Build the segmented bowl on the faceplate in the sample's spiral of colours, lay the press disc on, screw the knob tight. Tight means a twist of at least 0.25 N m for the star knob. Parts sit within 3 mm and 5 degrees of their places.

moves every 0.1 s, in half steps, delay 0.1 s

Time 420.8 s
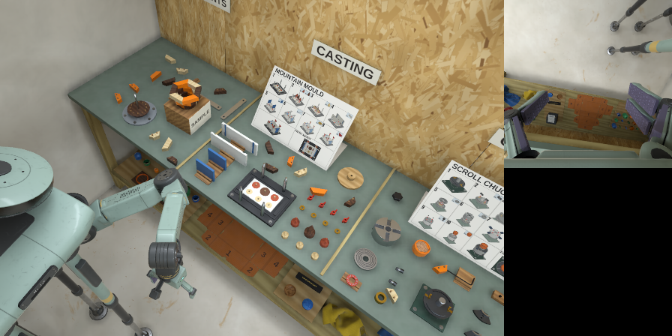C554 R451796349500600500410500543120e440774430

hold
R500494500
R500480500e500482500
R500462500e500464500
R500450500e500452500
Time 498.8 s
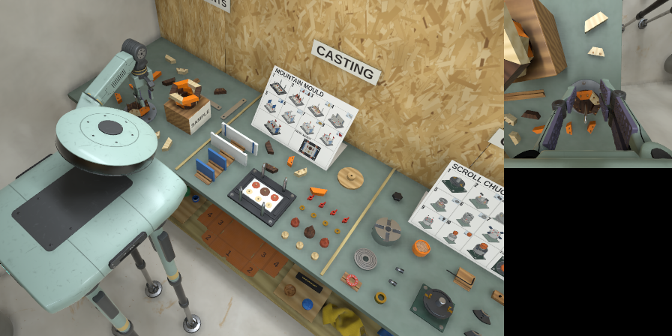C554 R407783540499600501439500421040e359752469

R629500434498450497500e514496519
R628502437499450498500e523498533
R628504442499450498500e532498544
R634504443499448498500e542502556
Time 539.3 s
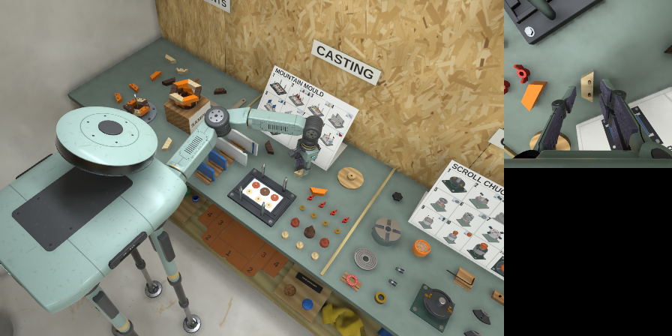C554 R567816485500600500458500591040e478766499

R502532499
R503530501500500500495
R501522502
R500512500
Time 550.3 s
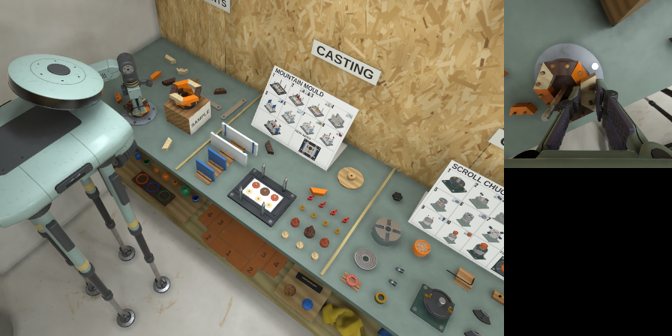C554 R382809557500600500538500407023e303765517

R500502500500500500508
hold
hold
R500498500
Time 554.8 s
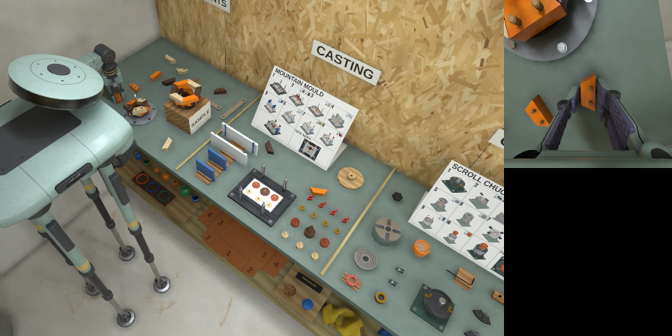C554 R349823589500600500410500457023e300770514

hold
hold
hold
hold
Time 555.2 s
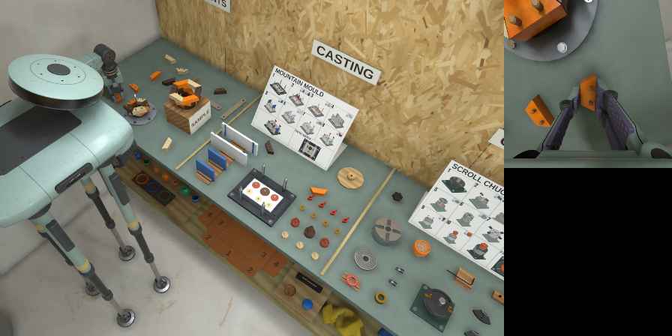C554 R349823589500600500410500457023e300770514

R500488500
R500470500
R502442496500502500500
R506416491500508500500
R518400480500518500500
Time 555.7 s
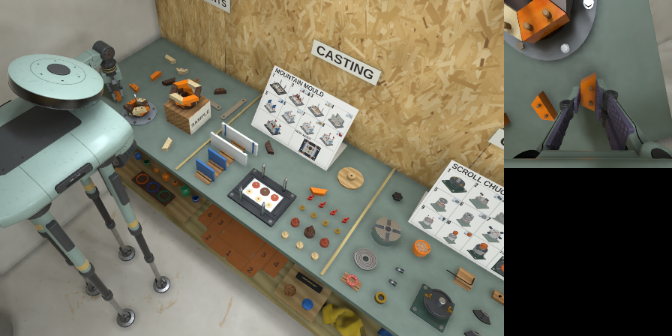C554 R350815588500600500409500458023e301765513

R533394463500532500500
R550412441498546501500
R560434430497558499500
R560462430497558499500
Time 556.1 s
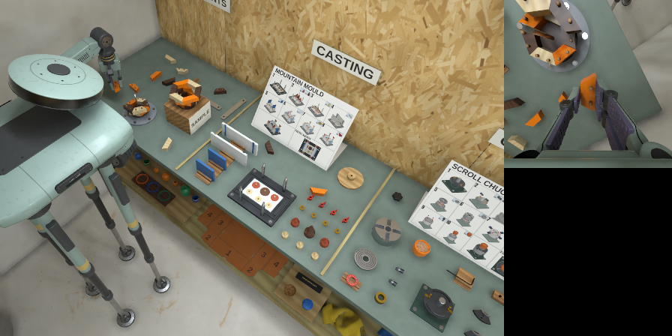C554 R359793577500600501401500488023e302758512

R550486441497548499500e499500498
R532512461497532499500e500488488
R518530480499518498500e497486480
R507540493e495496484
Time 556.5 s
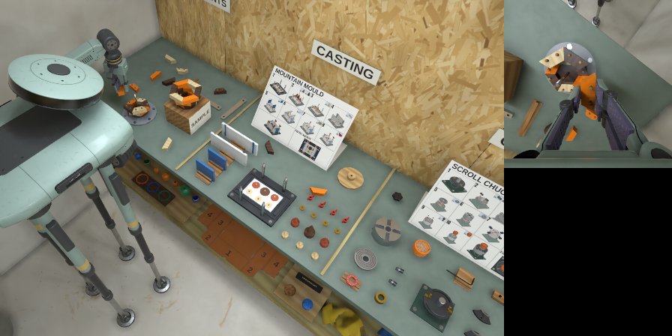C554 R366793569500600500401500512023e302756510

R501540497
R500530500500500500500
R500522500
hold
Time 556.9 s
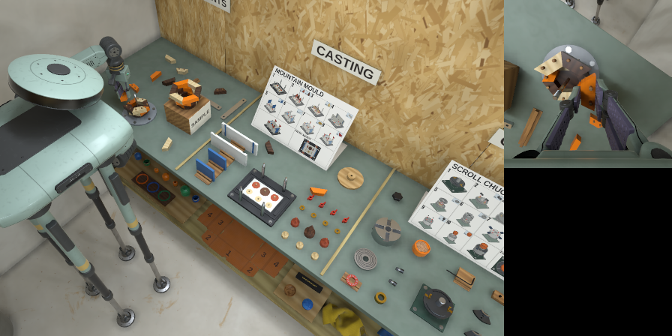C554 R366800568500600500401500514023e301758509

R500504500
hold
hold
R500510500
R499520498
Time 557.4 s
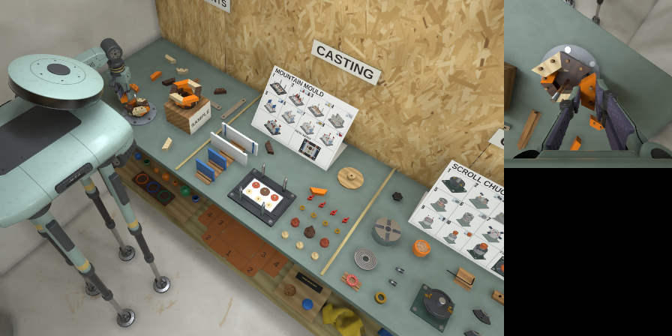C554 R367801568500600500401500514023e301759509

R503526498
R506524499
R504522500
R502518499
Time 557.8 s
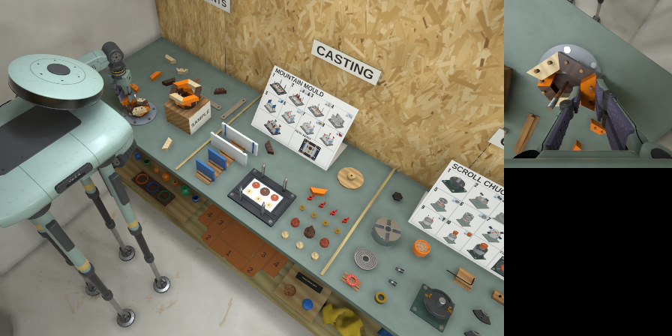C554 R367807568500600500401500514023e300761510

R500516500
R500512500
R500508500
hold
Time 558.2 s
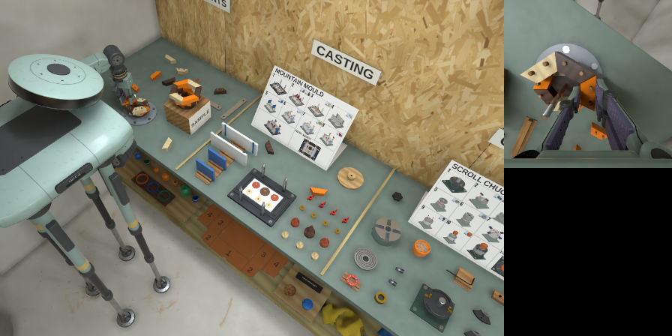C554 R367809568500600500401500514023e300763510

hold
R500502500500500500510
R500502500500500500508
hold
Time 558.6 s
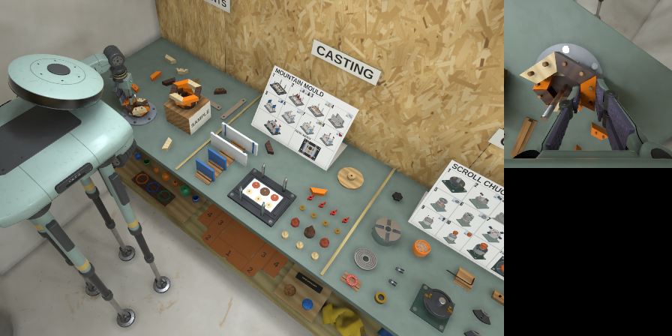C554 R367809568500600500401500514030e300763510

hold
R500490500
R500474500
R500448500e510470496
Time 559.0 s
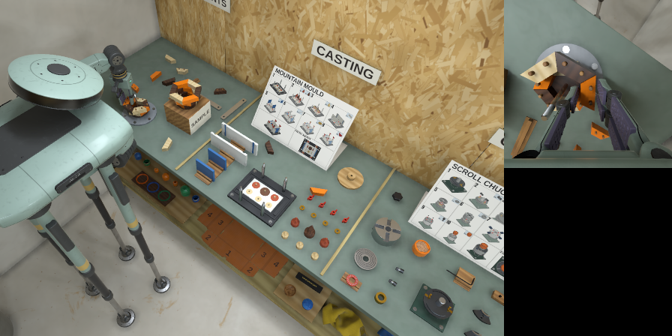C554 R367807568500600500401500514031e300762510

R500422500e514458496
R500408504500496500500e517456501
R501408513500492500500e521460511
R499432533500480500509e523474526
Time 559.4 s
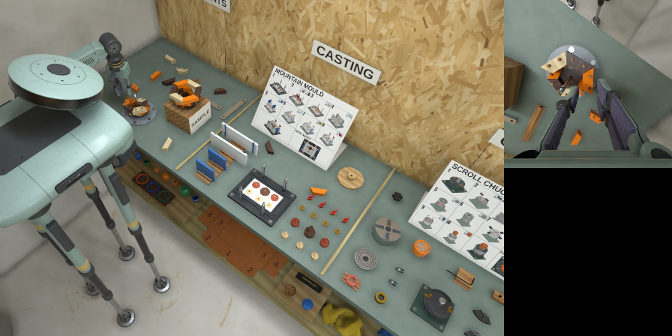C554 R367790569500600500401500511031e304753510

R497462556500462500500e524490542
R496490580500446500500e527504559
R495516597500436500500e531502561
R495538606500430500500
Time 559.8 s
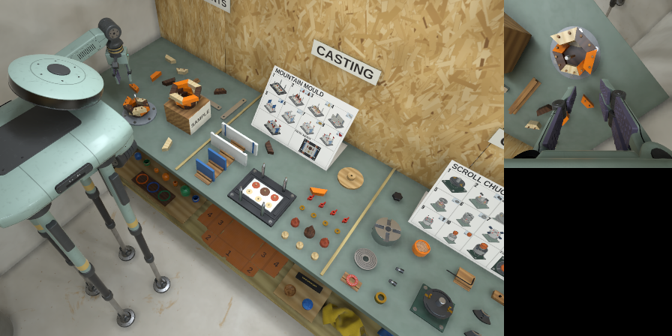C554 R367786584500600500403500477040e309753520

R495552606501428502500
R494566600501432502500
R494582586503442501500
R496584561503460501500
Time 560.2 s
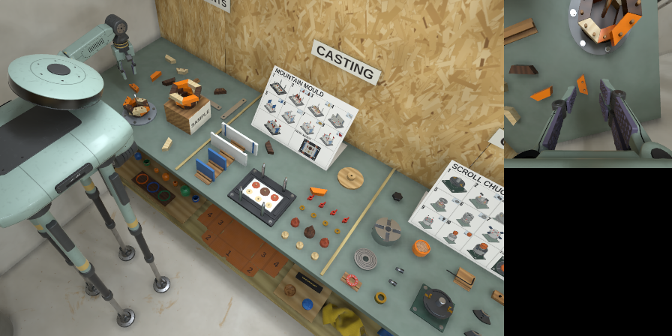C554 R366801605500600499425499433040e316755531

R498572534503478501500
R500558514
R499548503
R500536500
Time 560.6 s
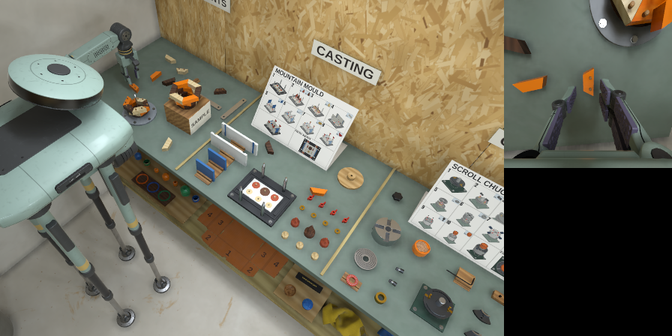C554 R365811608500600500430500429040e315760534

R499528498
R500518500
hold
hold
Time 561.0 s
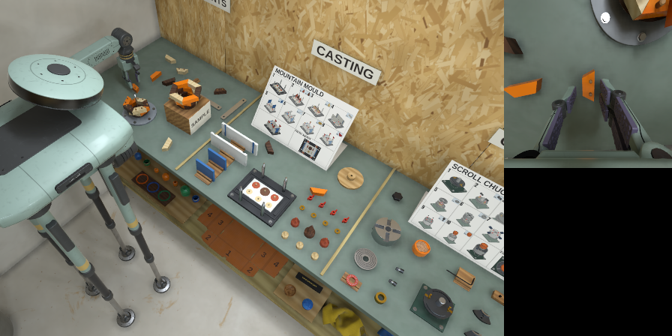C554 R365815608500600500430500429040e315762534

hold
R499508498
R499520498500498500500
R499530498
R500532500500498500495
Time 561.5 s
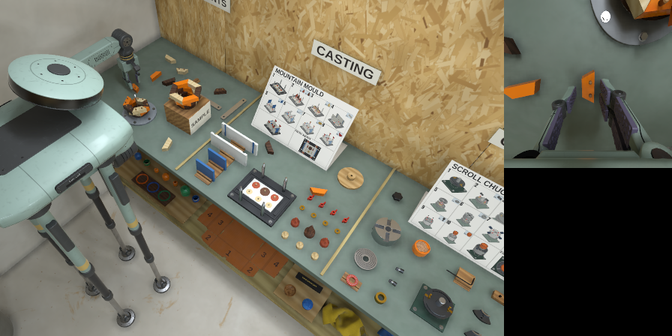C554 R365819608500600500430500428040e314763534

R500524500
R500516500
R500508500
hold
